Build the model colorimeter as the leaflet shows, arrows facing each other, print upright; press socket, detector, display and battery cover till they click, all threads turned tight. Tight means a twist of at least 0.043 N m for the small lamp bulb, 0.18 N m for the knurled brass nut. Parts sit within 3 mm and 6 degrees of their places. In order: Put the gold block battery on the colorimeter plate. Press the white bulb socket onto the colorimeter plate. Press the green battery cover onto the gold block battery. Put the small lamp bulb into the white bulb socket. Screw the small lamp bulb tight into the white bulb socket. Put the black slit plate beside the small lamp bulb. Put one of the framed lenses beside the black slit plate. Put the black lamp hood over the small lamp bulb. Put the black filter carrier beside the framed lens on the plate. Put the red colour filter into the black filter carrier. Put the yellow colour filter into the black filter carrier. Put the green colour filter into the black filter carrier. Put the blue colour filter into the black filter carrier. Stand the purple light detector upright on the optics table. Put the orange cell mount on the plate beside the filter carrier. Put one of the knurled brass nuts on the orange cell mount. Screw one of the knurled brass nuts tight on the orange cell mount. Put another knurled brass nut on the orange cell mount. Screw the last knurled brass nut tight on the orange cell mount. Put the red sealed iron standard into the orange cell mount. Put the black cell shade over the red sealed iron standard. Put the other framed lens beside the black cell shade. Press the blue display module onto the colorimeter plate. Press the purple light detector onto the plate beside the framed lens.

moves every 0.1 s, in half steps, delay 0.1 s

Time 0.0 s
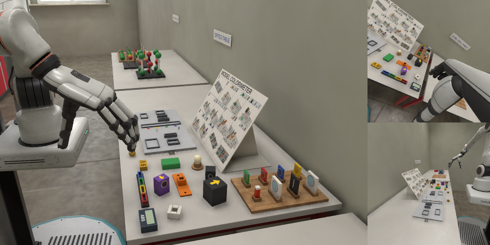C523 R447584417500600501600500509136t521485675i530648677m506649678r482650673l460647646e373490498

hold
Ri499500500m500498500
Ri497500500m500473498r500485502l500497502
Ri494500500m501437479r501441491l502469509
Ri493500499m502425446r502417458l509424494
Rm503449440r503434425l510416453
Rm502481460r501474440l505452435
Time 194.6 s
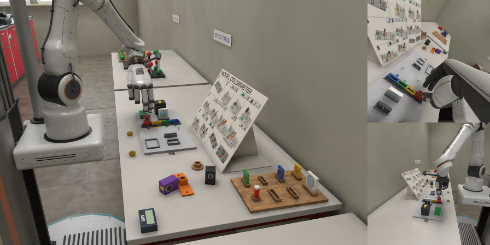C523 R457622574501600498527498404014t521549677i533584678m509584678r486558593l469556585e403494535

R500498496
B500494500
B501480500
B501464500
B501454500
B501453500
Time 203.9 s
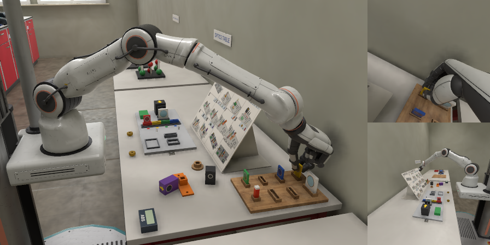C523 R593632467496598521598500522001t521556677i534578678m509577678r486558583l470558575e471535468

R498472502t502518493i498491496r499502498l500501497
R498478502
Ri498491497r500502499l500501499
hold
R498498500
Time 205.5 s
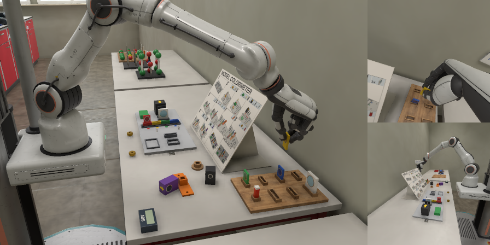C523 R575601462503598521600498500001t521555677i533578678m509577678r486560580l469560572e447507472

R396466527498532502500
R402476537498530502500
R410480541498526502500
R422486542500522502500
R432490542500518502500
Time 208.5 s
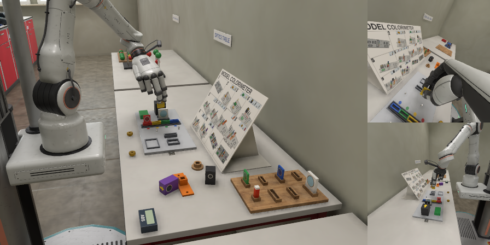C523 R473609565523597498534491407001t521555677i533578678m509577678r486560580l469560572e408495515

R476572554502510502500
R486564532502504502500
R492548516502502502500
R496524504
hold
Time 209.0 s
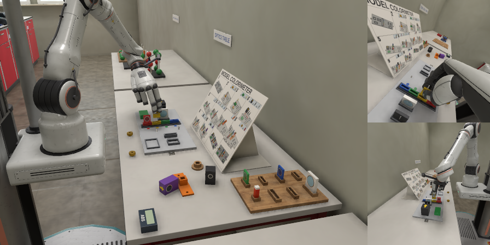C523 R467625578522597496526490404001t521555677i533578678m509577678r486560580l469560572e412504534

hold
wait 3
R500500498
hold
hold
hold
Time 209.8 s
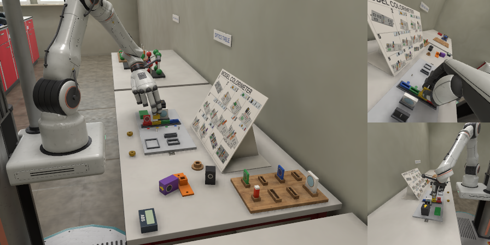C523 R467626578521598497526491404001t521555677i533578678m509577678r486560580l469560572e412504534

R500500496
R500504492
R500506490
R498508490502502498500
R498508492
R498508494
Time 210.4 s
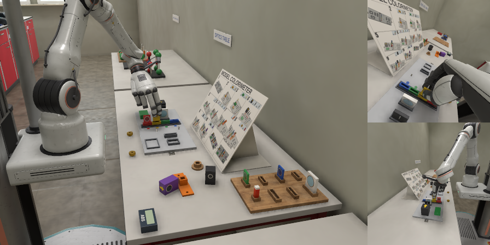C523 R467629576522597497525491404001t521555677i533578678m509577678r486560580l469560572e412504534

R500508496t502517494i498490496m500491495
R500508498
R500508498
R500508498
R500508498
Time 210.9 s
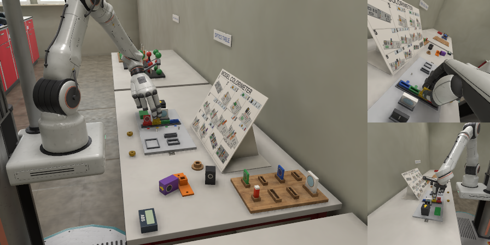C523 R467631576522597497525491404001t521555677i533577678m509576677r486560580l469560572e413505535

R500510498
R500510498
hold
R500498498
hold
R500500498
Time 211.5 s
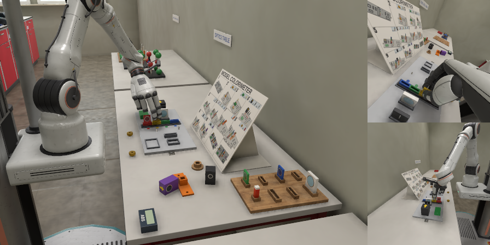C523 R467632576522597497525491404001t521555677i533577678m509576677r486560580l469560572e413505535

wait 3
Rt501516495i498492497m499493497
Rt501507498i499496499m499497499
Rt500499500i500501500m501500500
Rt500499500m500501500
Rt500499500i500502500m500502500
Rt500498500i500502500m500502500
Rt500496500i500504500m500504500
Ri500504500m500505500r500499502l501497504
Rr500497509l500498504
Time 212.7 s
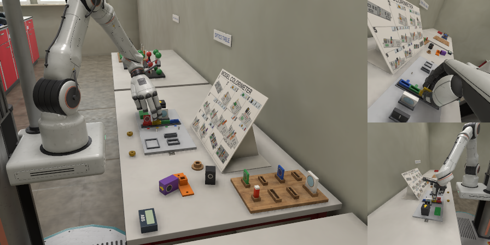C523 R467632576522597497525491404010t521550677i533582678m510581678r486560580l469559572e413506535

Rr500499507l501498508
Rr500499504l501499505
R500494498r500500503
R500486498r500500503l500500502
R500474498r500500503l500500502
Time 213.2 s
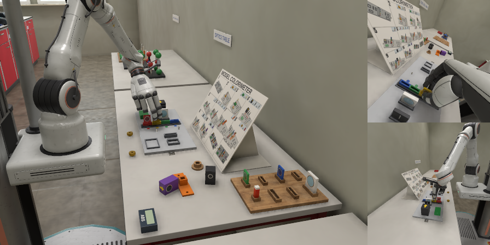C523 R467632576522597497525491404014t521549677i533584678m509584678r486558589l469556581e413505535

R498464498r500500503l500500502
R498462498l501500502
R500468500r500499502
R500480500l501499501
Rl500499501
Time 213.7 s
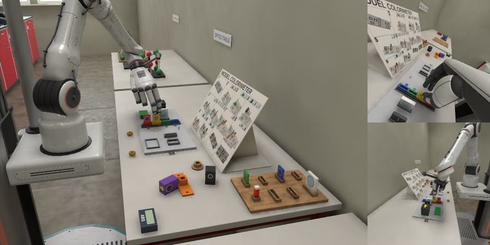C523 R467623576522598497525492404014t521549677i533584678m509584678r486557593l470556584e411502531

R500500496
hold
hold
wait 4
R502472492500498500500t500497500i500503500m499503500
R506442486500496500500t500496500i500504500m499504500
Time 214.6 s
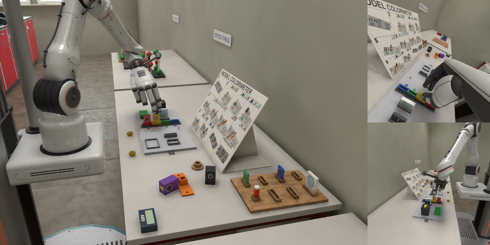C523 R467623576522597497526491404014t521549677i533584678m509584678r486557594l470555585e411502529

R516420472500492502500
R528414456500486502500m500502500
R540418440500480502500
R546432430500476502500
R554442422498472502500
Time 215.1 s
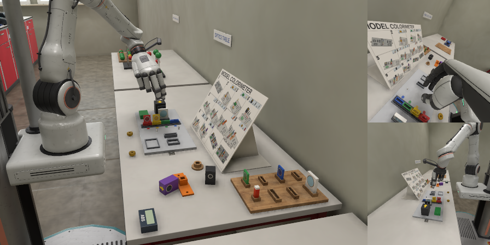C523 R474602565520598501538493408022t521545677i533587678m509588678r486557594l470555585e406493508

R557450416498472504500
R559460412498470504500
R559466410496470502500
R561472410496470500500
R563476408498468500500
